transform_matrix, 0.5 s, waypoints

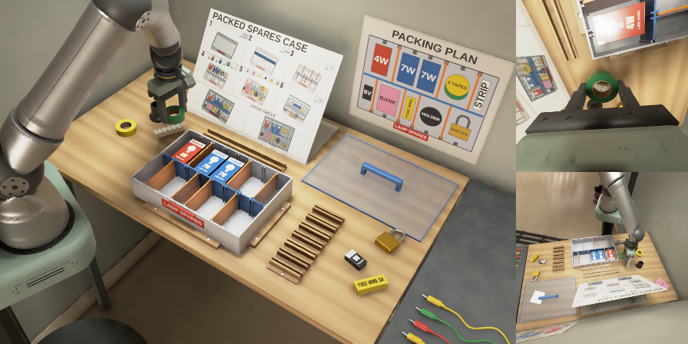R 473 198 101, 0 0 -100, -97 -23 0, 56. Base. Camera -4 -884 1016, 41 59 -70, 83 -56 1
matrix: 0.229 -0.973 0.002 0.473 -0.973 -0.229 0.003 0.198 -0.003 -0.003 -1.000 0.101; gripper: 0.056
base: 0.000 0.000 0.000

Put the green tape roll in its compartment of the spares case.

matrix: 0.314 -0.949 0.002 0.511 -0.949 -0.314 0.003 0.012 -0.002 -0.003 -1.000 0.100; gripper: 0.046
